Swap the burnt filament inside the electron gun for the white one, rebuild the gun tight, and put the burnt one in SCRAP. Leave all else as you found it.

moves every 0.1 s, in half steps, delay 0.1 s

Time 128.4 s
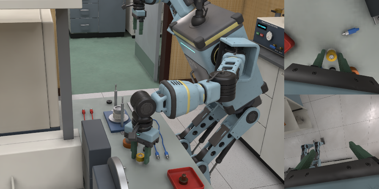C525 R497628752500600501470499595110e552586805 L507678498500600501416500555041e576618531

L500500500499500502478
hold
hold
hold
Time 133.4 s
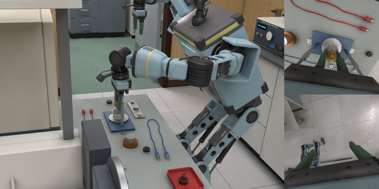C525 R497628753499600500470499595110e552586805 L483663568499600500471499596029e556610542

hold
L500524500
L500516500
L500510500
L500504500499500497512
hold
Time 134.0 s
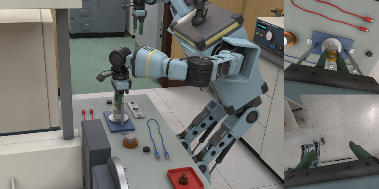C525 R497628752500600500470499595110e552586805 L483663568499600500471500596029e556610542

hold
hold
hold
L500498500
L500496500
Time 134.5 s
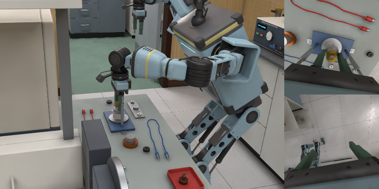C525 R497628752500600501470499595110e552586805 L483664568500600500471500596041e556610542

L500486500
L500478500
L500470500
L502464501
